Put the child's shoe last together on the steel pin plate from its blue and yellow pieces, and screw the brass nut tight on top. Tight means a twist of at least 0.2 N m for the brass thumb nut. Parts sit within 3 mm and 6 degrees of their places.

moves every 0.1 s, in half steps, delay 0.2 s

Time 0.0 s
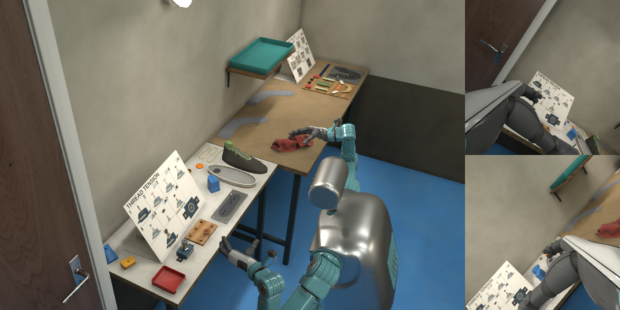C536 R580767655412515456459522589096t515488623i521606624m504606625e653819681 L512782510506517598600500494096t515512623i521394624m504394625e540846453

hold
R500496500 L500496500
R502488498e502490498 L502488498e512486488
R504478499e505480497 L504478499e523476481
R507466497e509470495 L504466499500500502500e525464482
R502460498500500502500e513460494 L502458498e523456483
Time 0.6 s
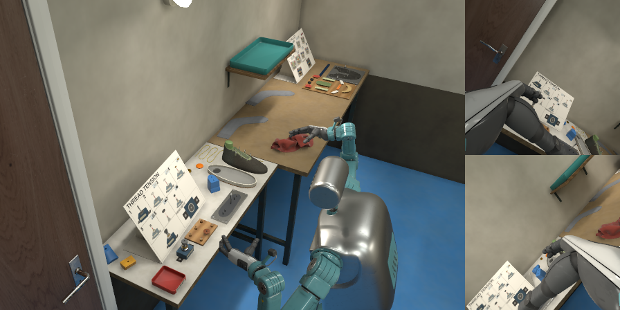C536 R581765655412515456459522589096t515488623i521606624m504606625e654816681 L513779510506517598600500494096t515512623i521394624m504394625e542843451

R502450500e517450493 L502452498e521448481
R502446500e519444493 L502446498e519442479
R502450500e519446495 L500448500e519444483
R500456500e515452494 L500456500e518452491
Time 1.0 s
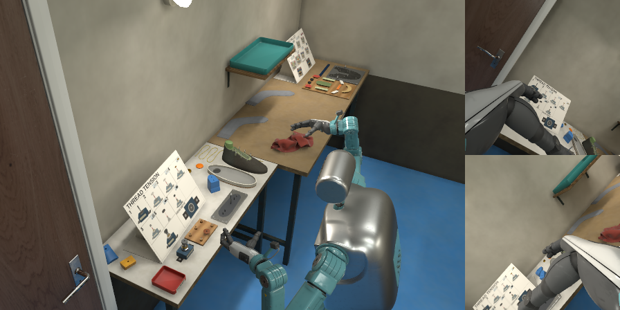C536 R582754654412514455459522589096t515488623i521606624m504606625e658806680 L513768510506518598600500494096t515512623i521394624m504394625e546832446

R500454500e515452494 L500456500e518454491
R500454500e515450494 L500456500e518452491
R500456500e515452494 L500456500e515452492
R500458500e515454494 L500456500e515452492
